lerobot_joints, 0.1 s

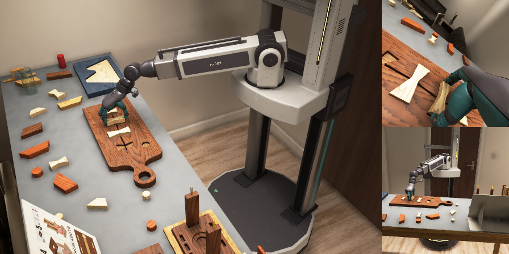R joints 43 79 63 17 -46 -29, 544 -393 54, -1 0 -100, 92 -38 -1, 73, tips 16 2 122, 24 90 123, 6 91 123, -8 28 65, -17 31 57. Torso joints 699. Base. Camera 1115 834 1018, -50 -61 -61, -77 64 -2
{"j1.pos": 43.2, "j2.pos": 79.0, "j3.pos": 62.8, "j4.pos": 16.9, "j5.pos": -45.7, "j6.pos": -29.1, "grip.pos": 79, "thumb_x.pos": 15.5, "thumb_y.pos": 1.6, "thumb_z.pos": 122.3, "index_x.pos": 23.8, "index_y.pos": 89.5, "index_z.pos": 122.8, "middle_x.pos": 6.3, "middle_y.pos": 90.6, "middle_z.pos": 123.4, "ring_x.pos": -7.8, "ring_y.pos": 28.4, "ring_z.pos": 64.6, "little_x.pos": -17.2, "little_y.pos": 30.9, "little_z.pos": 56.8, "t1.pos": 699.0, "forward.pos": 0.0, "left.pos": 0.0, "turn_left.pos": 0.0}

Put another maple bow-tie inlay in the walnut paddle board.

{"j1.pos": 43.2, "j2.pos": 78.5, "j3.pos": 63.5, "j4.pos": 17.0, "j5.pos": -45.2, "j6.pos": -29.3, "grip.pos": 63, "thumb_x.pos": 15.9, "thumb_y.pos": 17.8, "thumb_z.pos": 122.2, "index_x.pos": 22.8, "index_y.pos": 76.5, "index_z.pos": 123.8, "middle_x.pos": 6.2, "middle_y.pos": 86.3, "middle_z.pos": 123.3, "ring_x.pos": -8.0, "ring_y.pos": 28.4, "ring_z.pos": 63.3, "little_x.pos": -16.7, "little_y.pos": 31.0, "little_z.pos": 57.5, "t1.pos": 699.0, "forward.pos": 0.0, "left.pos": -0.2, "turn_left.pos": 0.0}
